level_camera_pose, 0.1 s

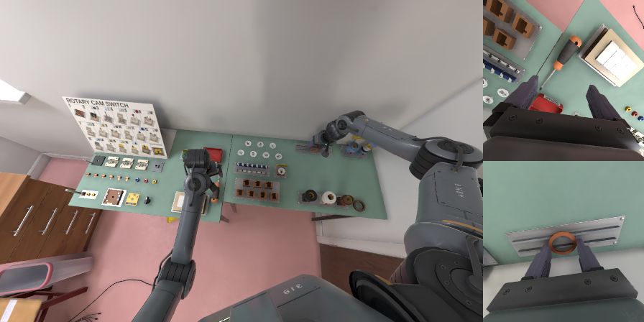R 415 797 428, 1 98 18, -100 -1 7, 50. L -144 695 211, 0 100 0, -94 0 -33, 94. Base. Camera 821, 0 92 39, 100 0 0
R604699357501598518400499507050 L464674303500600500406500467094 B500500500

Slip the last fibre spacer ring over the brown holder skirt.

R604697356500598518400499504041
